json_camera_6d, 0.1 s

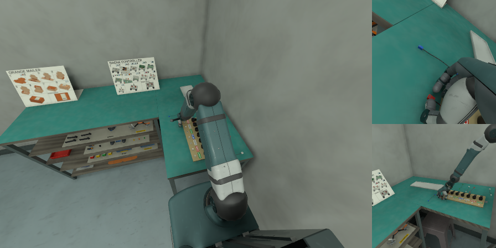R -52 1 984, -11 70 71, -12 -72 68, 8, tips 18 31 107, 18 63 108, 6 43 75. Base. Head -14 49. Camera 746, 0 -66 -75
{"arm": {"position": [-0.052, 0.001, 0.984], "rotation": [-0.986, 0.009, -0.165, -0.121, -0.719, 0.684], "gripper": 0.008, "thumb": [0.018, 0.031, 0.107], "index": [0.018, 0.063, 0.108], "middle": [0.006, 0.043, 0.075]}, "base": [0.000, 0.000, 0.000], "head": [-0.251, 0.855]}

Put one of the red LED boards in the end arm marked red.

{"arm": {"position": [-0.052, 0.006, 0.990], "rotation": [-0.986, 0.008, -0.165, -0.120, -0.721, 0.683], "gripper": 0.008, "thumb": [0.018, 0.031, 0.107], "index": [0.018, 0.063, 0.108], "middle": [0.006, 0.044, 0.075]}, "base": [0.000, 0.000, 0.000], "head": [-0.252, 0.855]}
